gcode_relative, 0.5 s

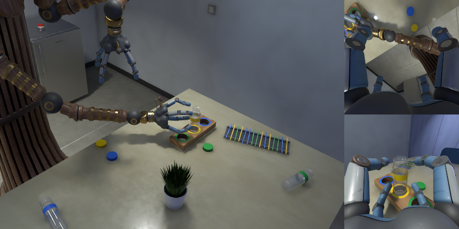R 1001 220 136, 85 53 5, 41 -60 -68, 98, tips 0 -59 179, 59 0 179, 0 59 179, -59 0 179. L 695 28 400, 0 0 -100, 0 -100 0, 195, tips 0 110 179, 110 0 179, 0 -110 179, -110 0 179. Base. Camera 1527 -1055 1123, -35 73 -58, 88 47 6

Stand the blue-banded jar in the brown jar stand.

T1 G91 G1 X-42.3 Y-79.3 Z-1.9 A-13.5 B1.4 C0.6 S103.7
T1 M100 (thumb) 0.0 -2.3 0.2
T1 M100 (index) 2.4 -0.5 0.2
T1 M100 (middle) -0.5 3.2 0.2
T1 M100 (ring) -3.1 -0.1 -0.1
